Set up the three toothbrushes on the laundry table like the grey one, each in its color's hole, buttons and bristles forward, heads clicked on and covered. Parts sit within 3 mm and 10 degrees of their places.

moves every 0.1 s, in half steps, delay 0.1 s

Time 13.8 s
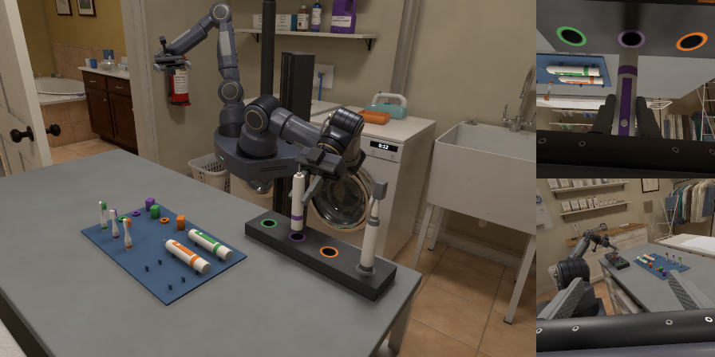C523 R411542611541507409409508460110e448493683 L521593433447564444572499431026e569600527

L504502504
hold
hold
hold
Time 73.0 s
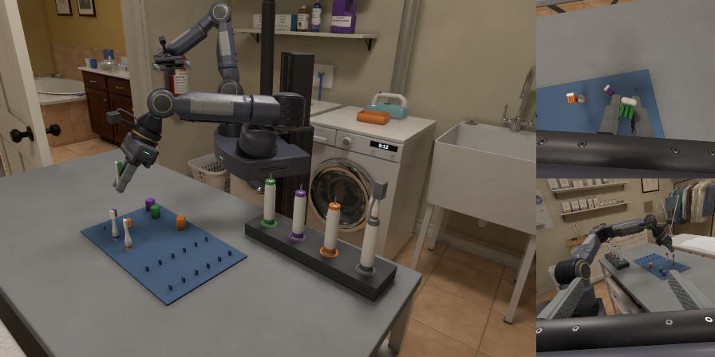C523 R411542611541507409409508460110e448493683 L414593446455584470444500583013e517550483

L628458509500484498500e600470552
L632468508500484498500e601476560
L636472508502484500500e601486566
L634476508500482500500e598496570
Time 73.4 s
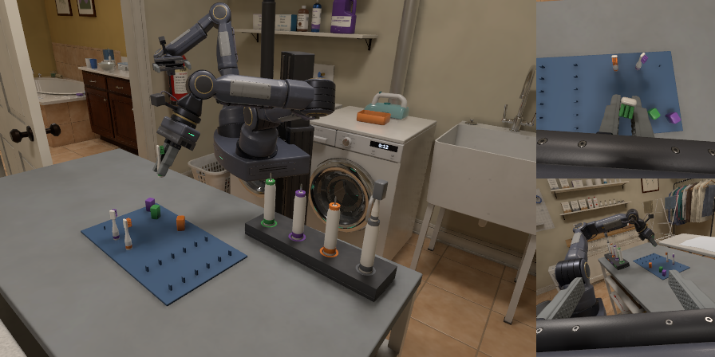C523 R411542611541507409409508460110e448493683 L440583448459584465435500576013e538543494

L636482510500482500500
L636484510500484500500
L636482508500484500500e581548566
L634482508500484500500e567590543
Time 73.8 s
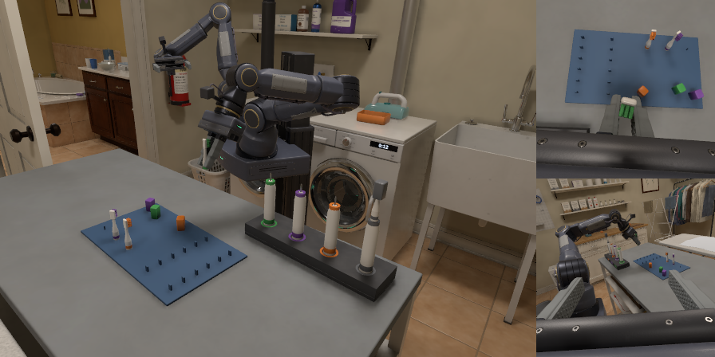C523 R411542611541507409409508460110e448493683 L468579450463584460426500568013e557544509

L633484506500482500500e556608534
L625486505500484500500e539608526
L611488507500486500500e524592520
L587490505500490500500e513572513
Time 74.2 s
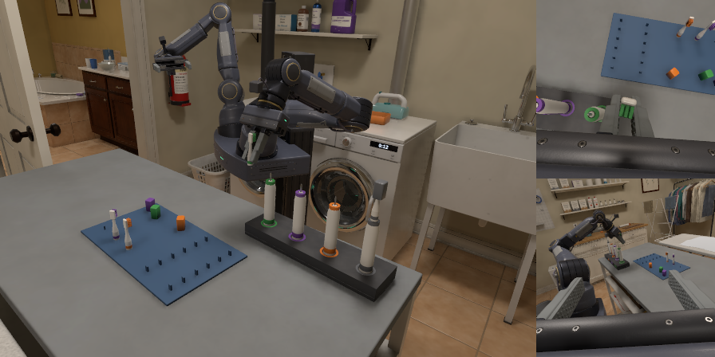C523 R411542611541507409409508460110e448493683 L494576451468584456419500559013e569563517

L563494504e507548509
L532498501e500530500
L512498501e500508500
hold
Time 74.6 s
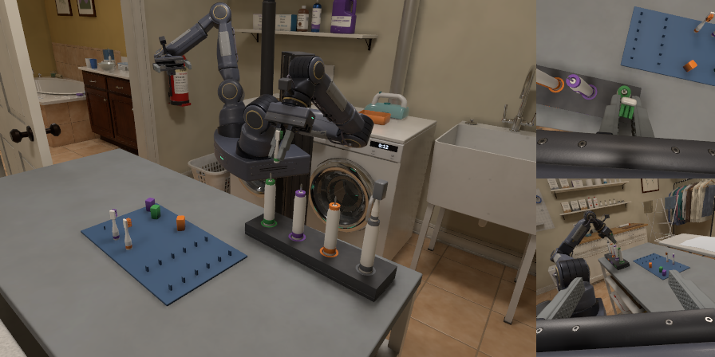C523 R411542611541507409409508460110e448493683 L507574452470584454417500555013e571574519

hold
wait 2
L498500500
hold
L498500500
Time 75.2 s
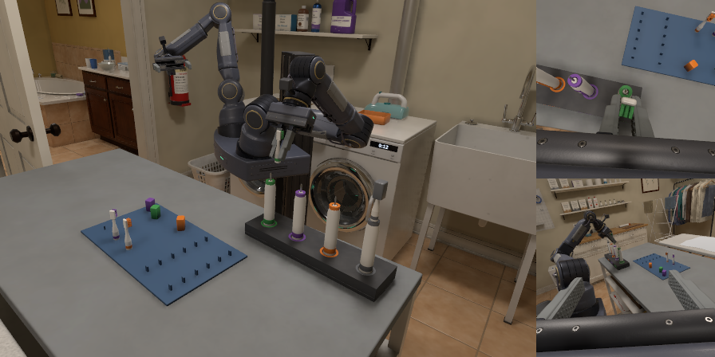C523 R411542611541507409409508460110e448493683 L507574452470584454417500555013e571573519

hold
hold
hold
L491502489
L481506476498500498500
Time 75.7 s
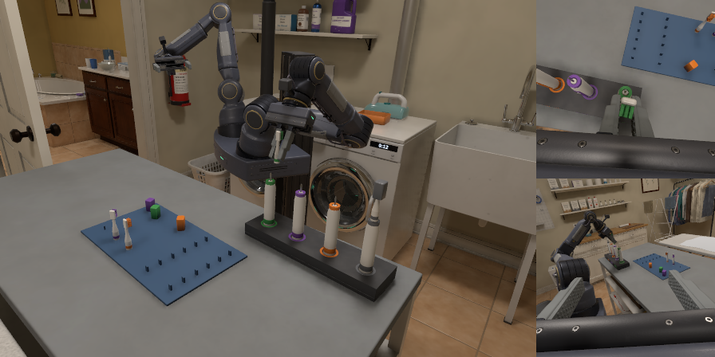C523 R411542611541507409409508460110e448493683 L507574451470584454417500555013e571574519

L479510472
L484510478
L493514489
L498516498
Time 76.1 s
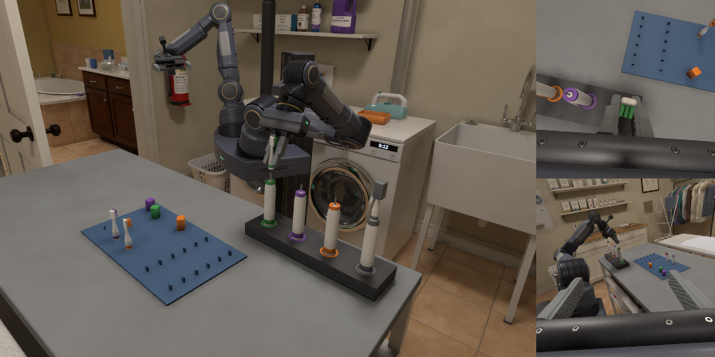C523 R411542611541507409409508460110e448493683 L504577446470584454417501555013e568573516

L500522502
L500526502
L500532502502500500500
L500536504504500498500
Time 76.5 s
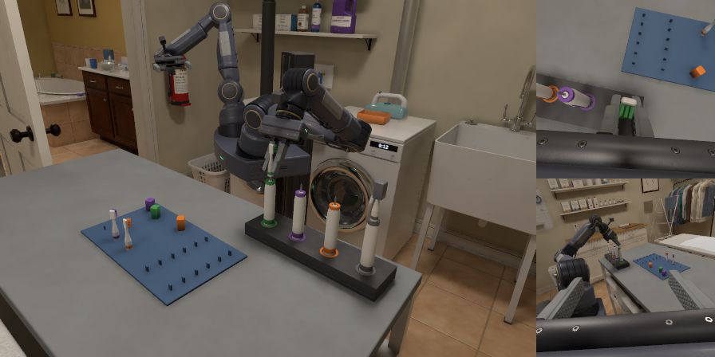C523 R411542611541507409409508460110e448493683 L503581446470583453417501555013e569576516

L500542502506500497500e498522500
L500546502508500495500e500524502
L500540500e496520496
L502536500506500497500e498514500
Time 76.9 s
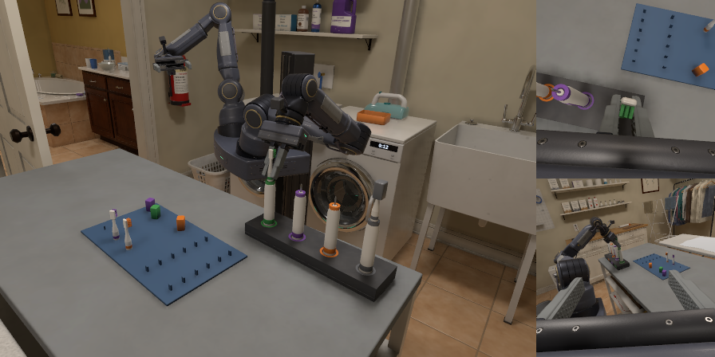C523 R411542612541507409409508460110e448493683 L503584446471583453417502555013e569579517

L502520498506500499500e500506500
L500502498504498500500e500498498
L500498498502500500500
L498498500500500500500
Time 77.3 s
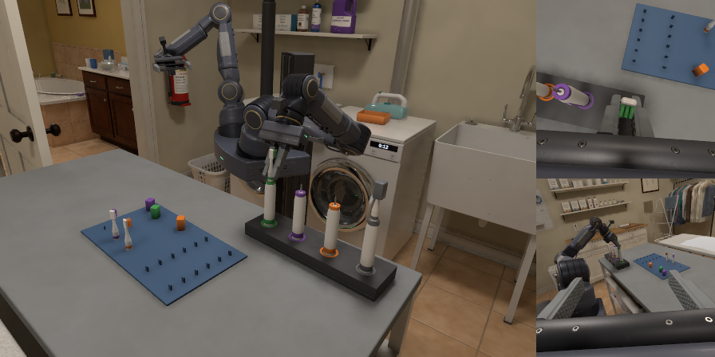C523 R411542611541507409409508460110e448493683 L504584446471584454416501555013e569579517

hold
hold
hold
L500498500500500500516
hold
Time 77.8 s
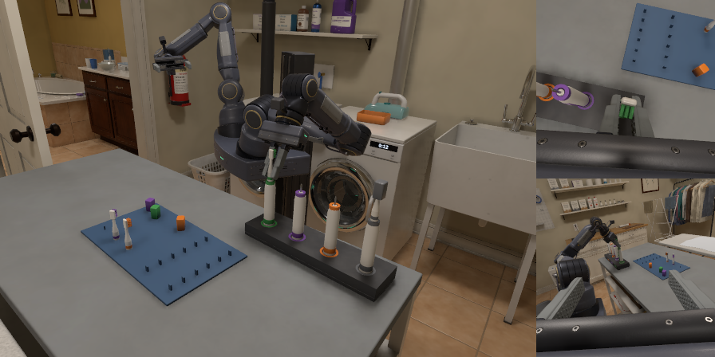C523 R411542611541507409409508460110e448493683 L503584446471584454417501555013e569579517

hold
hold
hold
hold
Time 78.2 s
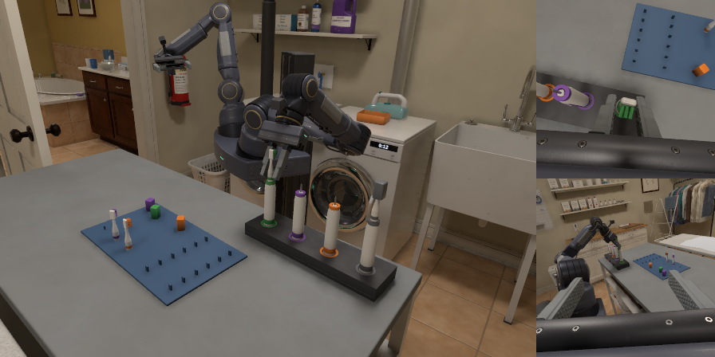C523 R411542611541507409409508460110e448493683 L503584446471584454417501555029e569579517

hold
hold
L507478513
L512456521
L500440502500496500503
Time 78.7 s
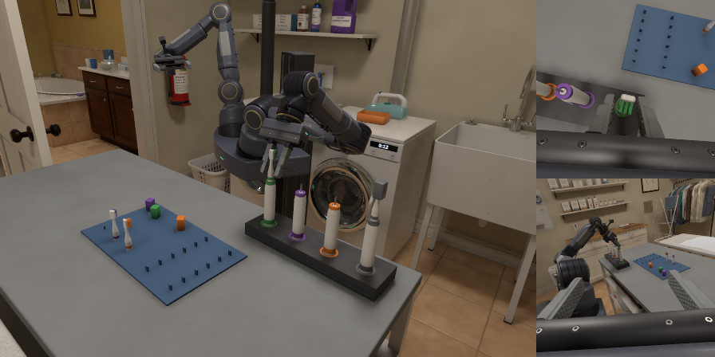C523 R411542611541507409409508460110e448493683 L504582447470584454417501555029e569578517

L481438468502490500500
L456456426502484500500
L439480400502478498500
L423498393502476498503e415460414
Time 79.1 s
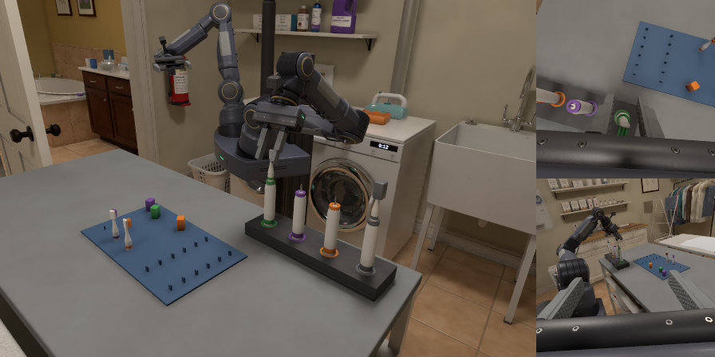C523 R411542611541507409409508460110e448493683 L499572438474584453413500548032e564568511

L410504405500476500500e407468419
L394508429500476500500e402478426
L381506454500474500500
L369506481498474500500
